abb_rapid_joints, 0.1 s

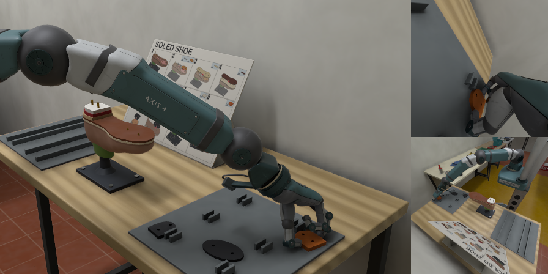R joints -46 80 43 12 -39, 623 562 785, 43 -10 -90, 24 97 0, 26, tips 16 19 107, 17 75 107, 6 44 67. Torso joints 634. Base. Camera 1028 -102 1306, -67 64 -37, 69 72 0
MoveAbsJ [-45.6,79.9,43.3,12.5,-39.0], vmax, fine, tool0;
g_MoveTo 25.6;
Set_thumb [16.1,18.6,106.7];
Set_index [16.7,74.7,107.3];
Set_middle [6.1,43.8,67.3];
Set_torso [634.4];
Set_base [0.0,0.0,0.0];

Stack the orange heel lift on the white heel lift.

MoveAbsJ [-45.7,79.4,43.6,12.8,-39.1], vmax, fine, tool0;
g_MoveTo 22.2;
Set_thumb [17.0,19.7,106.8];
Set_index [17.2,71.4,106.9];
Set_middle [6.1,43.8,67.1];
